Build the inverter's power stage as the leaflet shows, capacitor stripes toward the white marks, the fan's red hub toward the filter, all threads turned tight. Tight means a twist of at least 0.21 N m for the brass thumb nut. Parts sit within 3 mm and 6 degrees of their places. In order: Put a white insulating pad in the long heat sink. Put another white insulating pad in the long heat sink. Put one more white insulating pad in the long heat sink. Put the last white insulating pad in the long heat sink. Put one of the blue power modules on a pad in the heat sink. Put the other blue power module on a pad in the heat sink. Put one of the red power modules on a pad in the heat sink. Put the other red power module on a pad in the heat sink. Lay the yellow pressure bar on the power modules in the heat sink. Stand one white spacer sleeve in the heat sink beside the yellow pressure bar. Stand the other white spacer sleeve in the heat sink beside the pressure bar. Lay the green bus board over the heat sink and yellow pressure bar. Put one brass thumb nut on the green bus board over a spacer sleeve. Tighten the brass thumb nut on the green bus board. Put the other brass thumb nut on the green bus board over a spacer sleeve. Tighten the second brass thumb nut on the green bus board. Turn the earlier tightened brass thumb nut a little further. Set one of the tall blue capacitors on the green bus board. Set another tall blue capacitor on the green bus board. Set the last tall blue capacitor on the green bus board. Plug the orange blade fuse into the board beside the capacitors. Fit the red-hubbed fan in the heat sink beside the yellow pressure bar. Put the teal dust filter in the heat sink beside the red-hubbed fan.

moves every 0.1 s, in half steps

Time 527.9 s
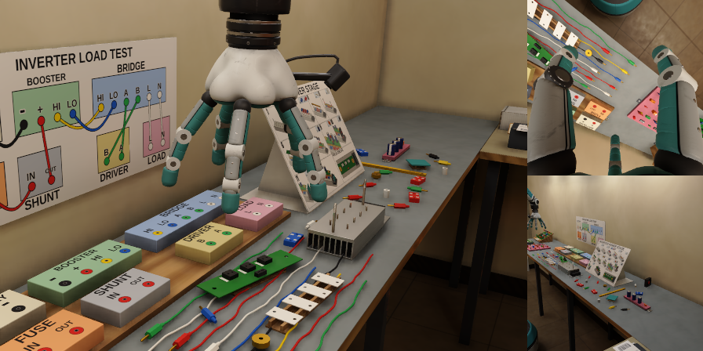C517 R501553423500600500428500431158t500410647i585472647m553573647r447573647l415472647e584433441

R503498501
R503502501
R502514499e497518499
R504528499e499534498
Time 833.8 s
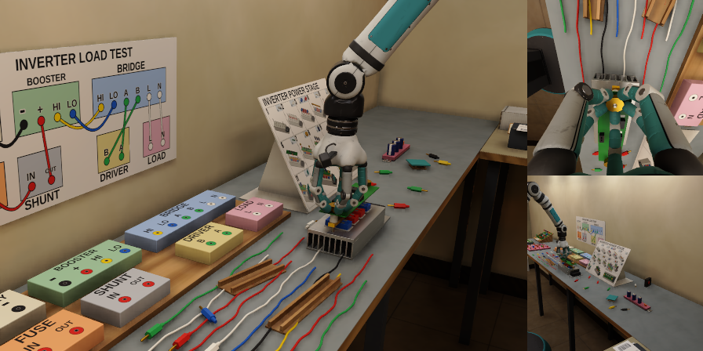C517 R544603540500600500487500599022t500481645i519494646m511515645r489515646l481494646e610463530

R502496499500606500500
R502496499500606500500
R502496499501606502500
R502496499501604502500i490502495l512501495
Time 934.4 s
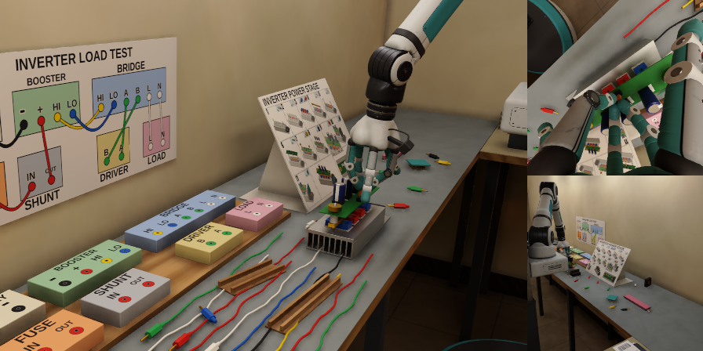C517 R561597559490599505412489546004t500490646i611464631m507508646r493508646l389464631e632465593

R503508501r501501500
R503510503
R503512503r502503501l499499499
R503514503m500503501
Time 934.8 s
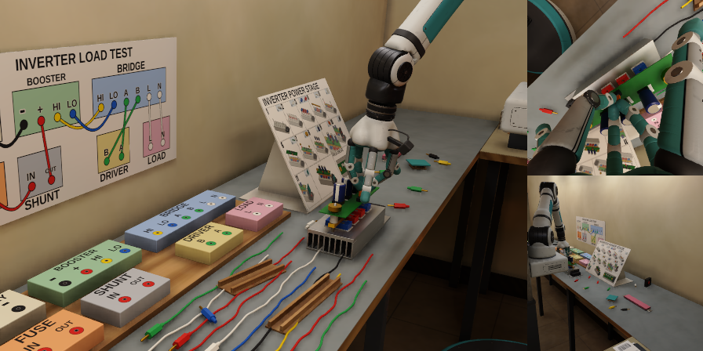C517 R561598558490599505412489546003t500490646i611464631m506506645r493506645l387463629e632466593

R505516502m499504502r502505502
R505520502m499505502
R506520504r502506502
R506520504m499506502r502507503
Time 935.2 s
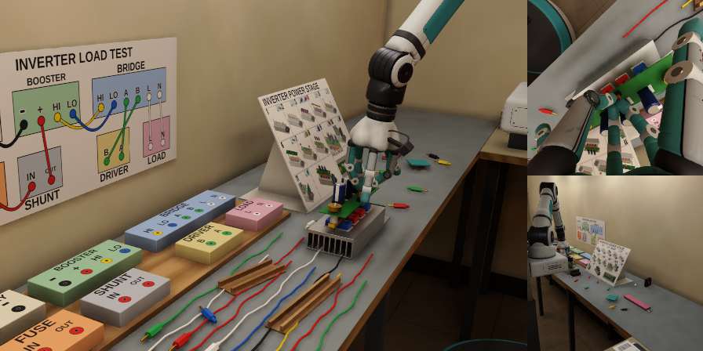C517 R561598558489599505412488546002t500490646i611464631m507506645r493505645l387463629e632466593

Rm499507503r502508503
hold
Rm499507503r502509503
Rm499508503r502509504
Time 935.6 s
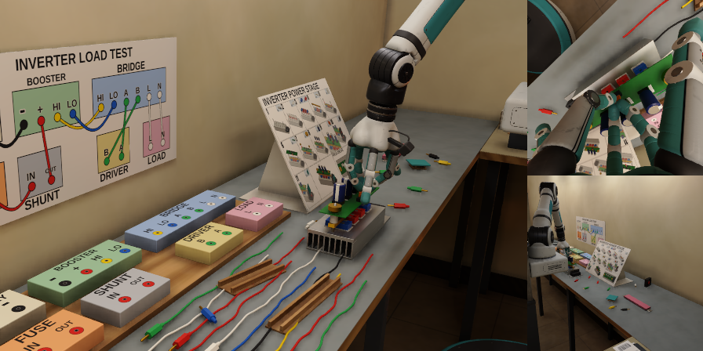C517 R561598558489599505412488546003t500490646i611464631m506506645r493506645l387463629e632466593

Rm499508504
R504520505r503510504
R504522505m499508504r503510504
hold
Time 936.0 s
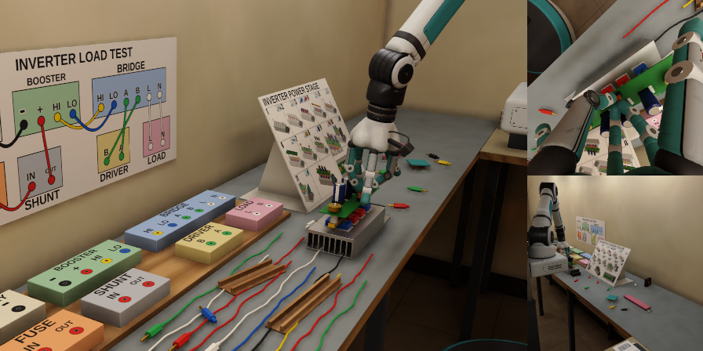C517 R561599558489599505412488546005t500490646i611464631m506508647r494509646l387463629e632466592

R504522505
hold
R504524505r502508503
Rr501508503
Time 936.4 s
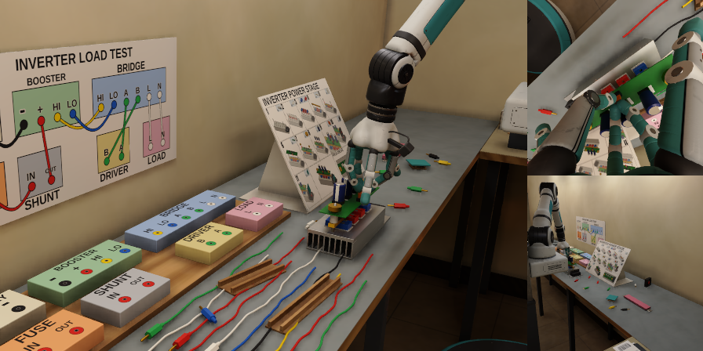C517 R561599558489599505412488546005t500490646i611464631m506509647r494509647l387463629e632466592

hold
hold
R503510503499500498500m500507502
R503498501500500500500r501508503
R501490502
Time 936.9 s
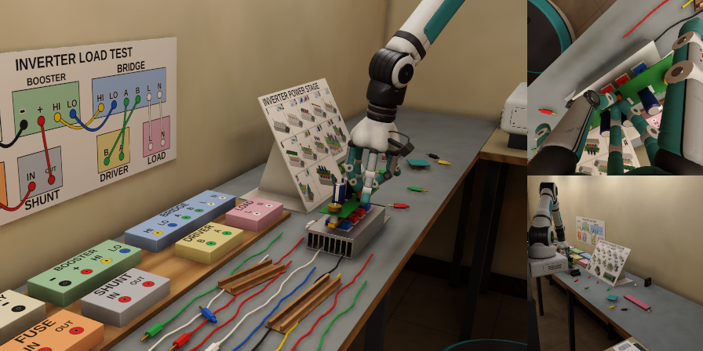C517 R561598558489599505412488546008t500490646i611464631m507511648r494510647l387463629e632466593

R503486503m499498499r500503501
R503488503m499494498r501498499
Rr500495498
hold
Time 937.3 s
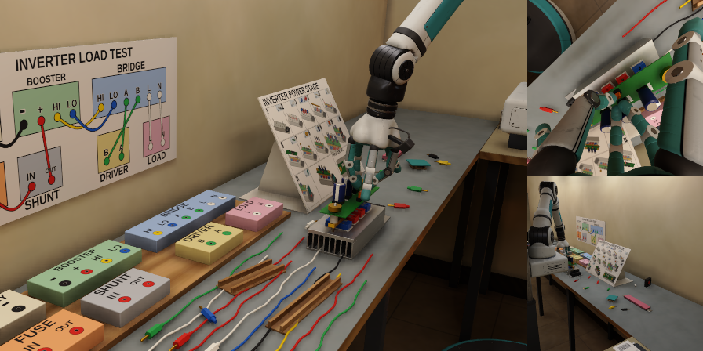C517 R561597558489599505412488546009t500490646i611464631m508510648r493513649l387463629e633465593

Rr501496498
Rm499499499
R503490501r501498499
R503480501
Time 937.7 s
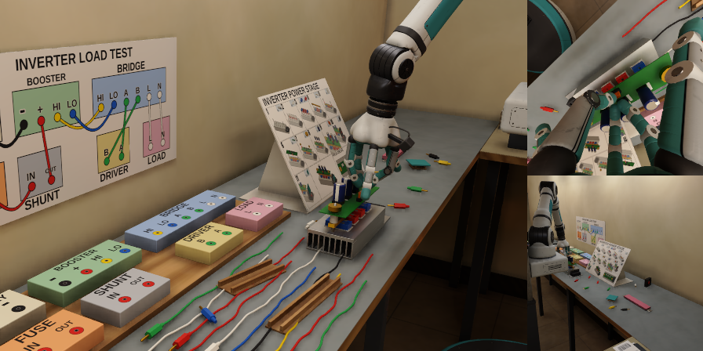C517 R561596558489599505412488546006t500490646i611464630m507509647r493509647l387463629e633465593

R503474501
R503476501
R503484501
hold
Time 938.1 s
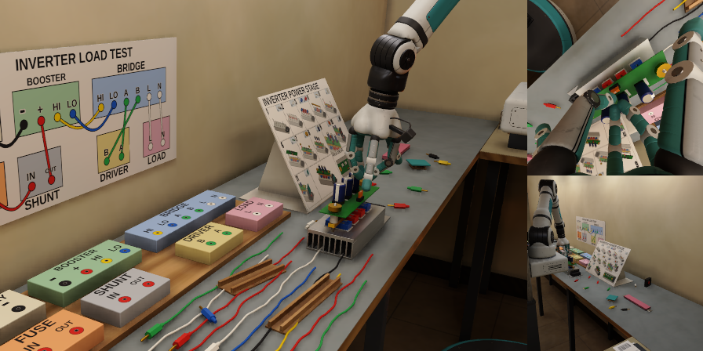C517 R561592559489599505412488546006t500490646i611464630m507508647r493509647l387463629e635463594

hold
hold
Rt500484498i502499497m506509500r494509500
Rt500483499i490503508l512504510
Rt500469507i489504509m514521508r485521508l514505511
